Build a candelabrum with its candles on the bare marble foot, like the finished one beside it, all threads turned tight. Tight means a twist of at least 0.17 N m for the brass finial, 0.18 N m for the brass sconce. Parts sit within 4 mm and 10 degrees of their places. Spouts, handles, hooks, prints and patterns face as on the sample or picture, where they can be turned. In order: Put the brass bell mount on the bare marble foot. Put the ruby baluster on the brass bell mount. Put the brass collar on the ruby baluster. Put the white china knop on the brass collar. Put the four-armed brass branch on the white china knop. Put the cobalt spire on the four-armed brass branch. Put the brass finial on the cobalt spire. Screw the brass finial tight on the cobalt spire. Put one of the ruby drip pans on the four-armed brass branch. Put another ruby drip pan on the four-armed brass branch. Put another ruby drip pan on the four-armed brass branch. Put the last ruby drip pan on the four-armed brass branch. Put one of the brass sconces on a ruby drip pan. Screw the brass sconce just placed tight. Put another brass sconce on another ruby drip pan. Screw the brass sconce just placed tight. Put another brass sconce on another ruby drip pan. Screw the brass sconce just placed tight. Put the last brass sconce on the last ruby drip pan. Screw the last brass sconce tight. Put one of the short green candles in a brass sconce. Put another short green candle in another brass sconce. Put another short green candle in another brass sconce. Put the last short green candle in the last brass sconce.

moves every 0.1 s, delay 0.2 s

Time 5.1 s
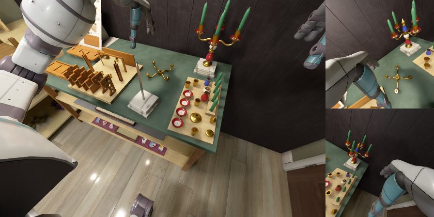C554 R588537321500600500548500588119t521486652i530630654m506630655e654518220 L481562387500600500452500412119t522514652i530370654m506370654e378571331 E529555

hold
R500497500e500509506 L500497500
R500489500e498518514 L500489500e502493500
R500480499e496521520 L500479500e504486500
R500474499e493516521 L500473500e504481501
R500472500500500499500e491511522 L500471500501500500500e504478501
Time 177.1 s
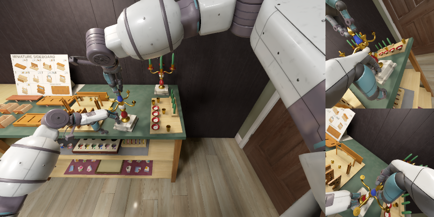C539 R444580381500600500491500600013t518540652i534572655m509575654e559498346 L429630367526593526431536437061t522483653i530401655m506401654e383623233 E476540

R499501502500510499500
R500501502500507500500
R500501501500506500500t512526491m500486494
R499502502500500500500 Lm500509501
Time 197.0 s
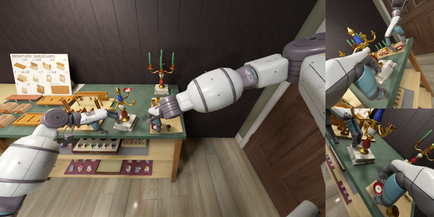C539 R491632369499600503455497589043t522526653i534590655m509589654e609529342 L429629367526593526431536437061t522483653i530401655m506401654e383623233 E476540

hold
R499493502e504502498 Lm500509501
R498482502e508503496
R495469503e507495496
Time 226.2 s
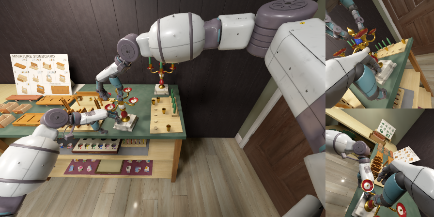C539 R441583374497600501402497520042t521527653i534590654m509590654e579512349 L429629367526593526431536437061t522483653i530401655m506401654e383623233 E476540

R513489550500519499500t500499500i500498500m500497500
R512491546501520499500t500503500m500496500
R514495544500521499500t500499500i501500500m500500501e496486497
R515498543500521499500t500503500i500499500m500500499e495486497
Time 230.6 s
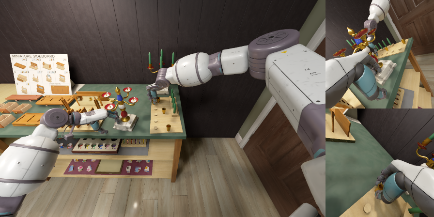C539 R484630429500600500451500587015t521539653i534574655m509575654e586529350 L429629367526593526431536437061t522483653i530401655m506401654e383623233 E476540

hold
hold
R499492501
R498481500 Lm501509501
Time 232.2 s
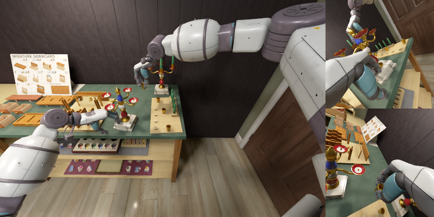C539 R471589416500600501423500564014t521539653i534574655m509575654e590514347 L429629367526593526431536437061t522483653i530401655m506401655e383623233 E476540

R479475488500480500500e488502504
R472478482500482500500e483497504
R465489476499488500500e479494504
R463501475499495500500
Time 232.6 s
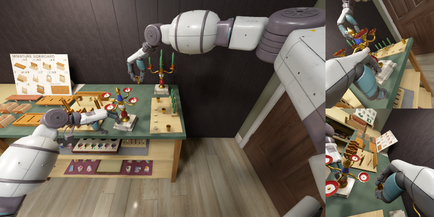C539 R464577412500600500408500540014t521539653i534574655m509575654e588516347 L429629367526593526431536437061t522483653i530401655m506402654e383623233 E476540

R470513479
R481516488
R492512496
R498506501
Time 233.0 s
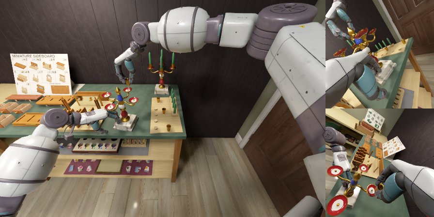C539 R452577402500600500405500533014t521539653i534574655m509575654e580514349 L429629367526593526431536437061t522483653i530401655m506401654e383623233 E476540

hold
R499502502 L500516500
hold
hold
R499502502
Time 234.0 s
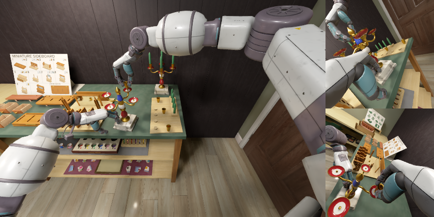C539 R450580401500600500406500533014t521539653i534574655m509575654e579515349 L429629367526593526431536437061t522483653i530401655m506401654e383623233 E476540

R499506502
R499507502
R499506502 Lm500510501
R499505502
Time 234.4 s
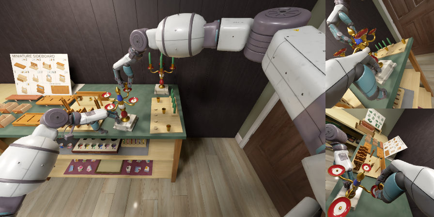C539 R450582401500600500406500533014t521539653i534574655m509575654e579516350 L429629367526593526431536437061t522483653i530401655m506401654e383623233 E476540

R499504502
R499504502e499498500
R499501502
hold
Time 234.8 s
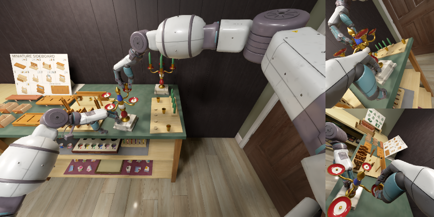C539 R450583401500600500406500533014t521539653i534573655m509574654e579517350 L429629367526593526431536437061t522483653i530401655m506401655e383623233 E476540

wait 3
Lm500509500
hold
hold
R499502501500501500500
R499502501500510500500
R499501501500521500500
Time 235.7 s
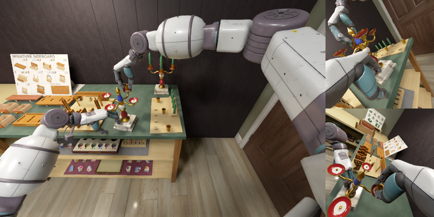C539 R450584401500600500406500533014t521539653i534573655m509574654e579517350 L429630367526593526431536437061t522483653i530401655m506401654e383623233 E476540

R499501501500529500500
R499502501500532500500e493481496 Lm501508501
R498502501500534500500e493496500
R498502501500538499500
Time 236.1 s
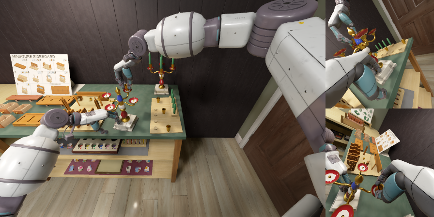C539 R450584401500600500416500554014t521540653i534573655m509575654e578510348 L429630367526593526431536437061t522483653i530401655m506401654e383623233 E476540

R498502502500541499500
R498502501500544499500
R498502501500547499500e458486500
R498502502500550499500 Lm500509500
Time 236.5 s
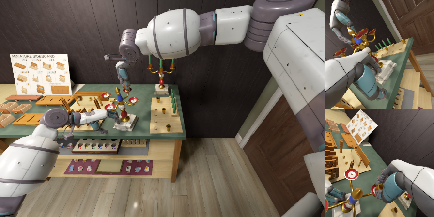C539 R450584400499600499454500589014t521540653i534574655m509575654e573507348 L429629367526593526431536437061t522483653i530401655m506401654e383623233 E476540

R498502501500551499500e443489498
R498502501499551498500
R498502502499551498500e442502497
R498502502499546498500
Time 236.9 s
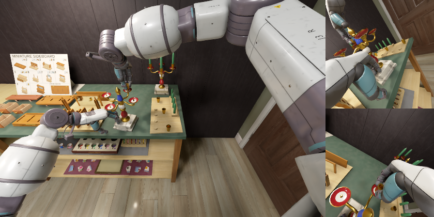C539 R450583401498600500519501598014t521540653i534574655m509575654e556503348 L429629367526593526431536437061t522483653i530401655m506401654e383623233 E476540

R498502501500537498500e458508497
R498502501500524498500
Lm500508501
R499502501499503499500
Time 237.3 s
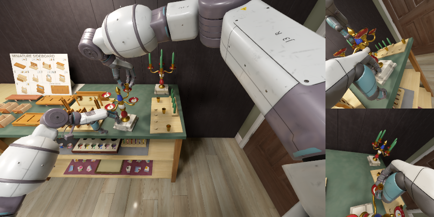C539 R450583401499600500573501569014t521540653i534574655m509575654e538505347 L429629367526593526431536437061t522483653i530401655m506401654e383623233 E476540

hold
hold
Rt501508497i499494498m500496498
R498503501500498500500t500502500i500498500m500499500
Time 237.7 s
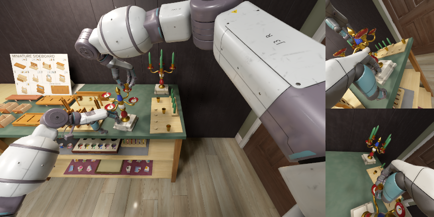C539 R450583401500600500579500561014t521540653i534574655m509575654e534505347 L429629367526593526431536437061t522483653i530401655m506401654e383623233 E476540

R498503501500489500500t500499500i500501500m500501500
R499502501500477500500e519491501 Lm499509501
R499503502499464500500t500499500i499501500m500501500
R500502502499455500500t500499500m500501500e547491502
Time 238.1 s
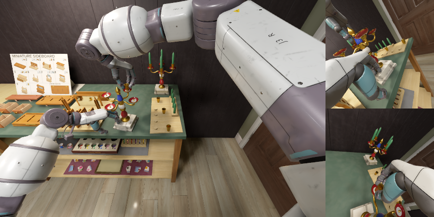C539 R450583401500600500573500569017t521539653i534575656m509576655e535505347 L429629367526593526431536437061t522483653i530401655m506401654e383623233 E476540

R500502502500450501500t500497500i500503500m500503500 Lm500509501
R500501501500448501500t500496500i500503499m500504500e557502502
R500502501500448501500t500498500
R500501503500449501500i500503500m500501500e551513501
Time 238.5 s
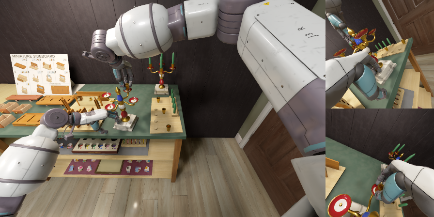C539 R450584401501600500519500598021t521537653i534577655m509579655e551502348 L429629367526593526431536437061t522483653i530401655m505401655e383623233 E476540

R500502503500452502500i500502500e544511499 Lm501509500
R500502503499456502500i500501500e534508498
R500502503499460502500
R500501504499463501500
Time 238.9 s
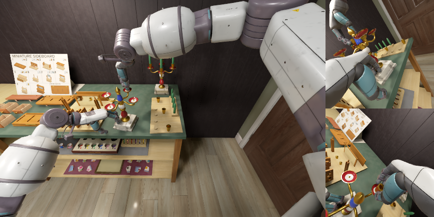C539 R450583400501600501452500588025t521535653i534580655m509581655e570505348 L429629367526593526431536437061t522483653i530401655m505401654e383623233 E476540

R500503504499465501500
R499502504499466501500
R499502504499465501500e504550509 Le500499502
R499502503499465501500e498563510
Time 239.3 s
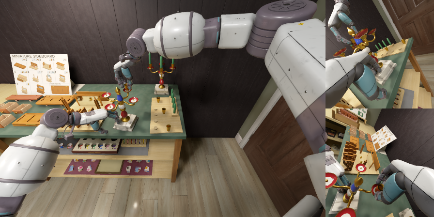C539 R450583400501600501415500552025t521535653i534580655m509580655e579512349 L429629367526593526431536437061t522483653i530401655m506401654e383623233 E476540

R500504504499462500500t501501500e485569510 Lm501508501
R500503504499459500500e471564508
R500504503498458500500t500503500i500496500m500497500e462548506
R499504502498463499500t500505500i500494500m500495500e462526503
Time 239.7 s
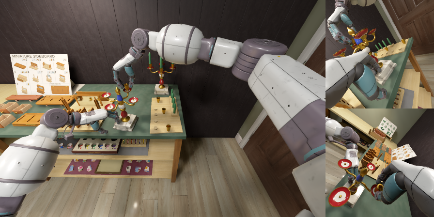C539 R450583401500600502400500503024t521535653i534580655m509580655e578534352 L429629367525593526431536437061t522483653i530401655m506401654e382623233 E476540

R499503502499473499500t500505500i500494500m500495500e468508503
R499502501499485499500t500505500i500498500m500495500 Lm500509501
R499502502499499499500t501509497i499495498m500496498
R499503502499514499500t502520493i498489496m500492496
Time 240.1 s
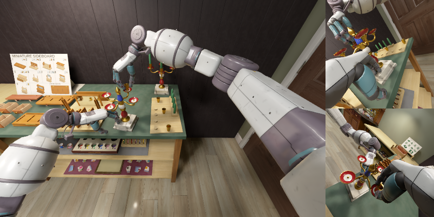C539 R450583401499600501409499459017t521539654i534576655m509576655e565547354 L429629367526593526431536437061t522483653i530401655m506401654e383623233 E476540

R500502502499526499500t502521493
R500501501499535500500t501517495i499492497m500494497e537486496 Lm500509500
R499501501500540500500t502518495i499490497m499493497
R499501501500541501500t502520494m499492497
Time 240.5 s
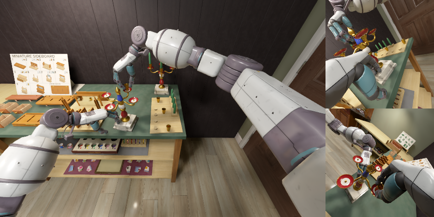C539 R450584401501600500402500480013t521541653i534575654m509575654e568547354 L429629367526593526431536437061t522483653i530401655m506401655e383623233 E476540

R498501501500540501500t503520493i498489496m499490496e521481496 Lm500509501
R498501502500539501500t503519494i498490497m500491497
R498501501500538500500t503518494i498491497m500492497e505475498
R498502501500538500500t503517494m500493497e499477499
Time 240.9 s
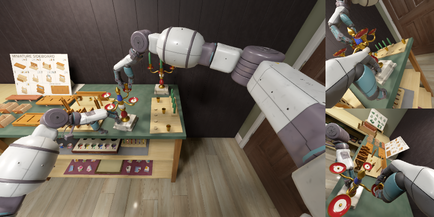C539 R450584401500600499407500536013t521541653i534574654m508574654e579539352 L429629367526593526431536437061t522483653i530401655m506401654e382623233 E476540

R498502502500540500500t503516495
R498502502500542500500i498492497e483485502
R498501502500545499500
R498502502500548499500e463486504
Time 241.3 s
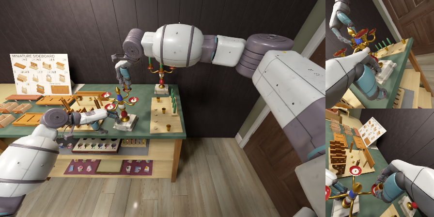C539 R450583401499600499439500579013t521541653i534574654m509574654e580531352 L429629367526593526431536437061t522483653i530401655m506401655e383623233 E476540

R497502502500551499500t502517494i498491497
R497502502500552498500e447491503
R498502503499552498500t502518494
R498502503499552498500t503520494i498490497m500492497e443496499
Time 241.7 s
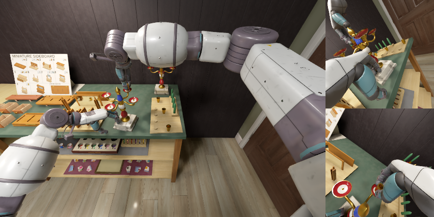C539 R450584401498600500501500600013t521540653i534574654m509574654e567526353 L429629367526593526431536437061t522483653i530401655m506401655e383623233 E476540

R498502502499550498500e443485495
R498502502499541497500e450475492 Lm500509500
R498502502499530498500m499492497e462476491 Le501500502
R499502502499516499500t503519494i498491497
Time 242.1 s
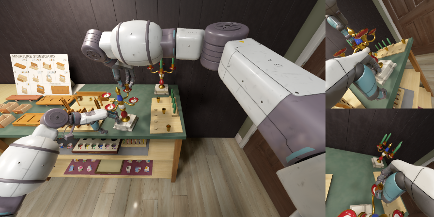C539 R450584401498600500565501576013t521540653i534574654m509574654e546524353 L429629367526593526431536437061t522483653i530401655m506401655e383623233 E476540

R499502502499506499500t503518494m499493497
Rt503517495
Ri498491497
Rt503515495i498492497m500494497
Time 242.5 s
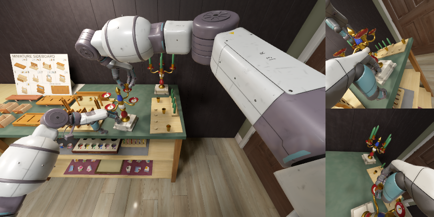C539 R450584401499600500579500561013t521541653i534574654m508574654e537518351 L429629367526593526431536437061t522483653i530401655m506401654e383623233 E476540

R500502502t501507498i499496499m500497499e499495499
Rt499500500i501500500m500501500e499491498
R500502502500492500500t500499500i500501500e506486498
R499502502500481500500
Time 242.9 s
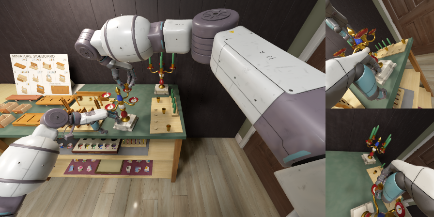C539 R450583401500600500579500561014t521540653i534575655m508574654e537517350 L429629367526593526431536437061t522483653i530401655m506401654e383623233 E476540

R501503502500468500500i499501500m500501500e531487501
R500502502500457500500t500499500i500502500m500502500
R500501502500450501500t499497500i500503500m500504500e555503504 Lm501509501
R500502502500448501500m500503500
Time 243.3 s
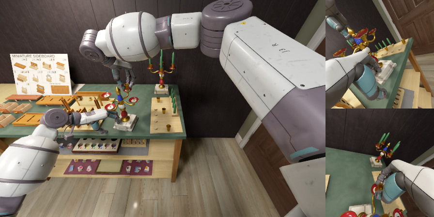C539 R450584401500600500556500583018t522538653i534577655m508576654e543512350 L429629367526593526431536437061t522483653i530401655m506401654e383623233 E476540

R501502503499448501500t500499500i500501500e556511501
R500502502499448501500i500501500
R500501502500451502500e545513498
R500502502500454502500m501501500
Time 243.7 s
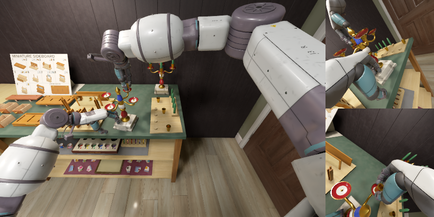C539 R450584401502600500488501599023t521536653i534579655m508579654e563514351 L429629367526593526431536437061t522483653i530401655m506401654e383623233 E476540

R500500503500457502500
R500502503499460501500e520517499 Lm500509500
R500502504499462501500
R499502504499463501500
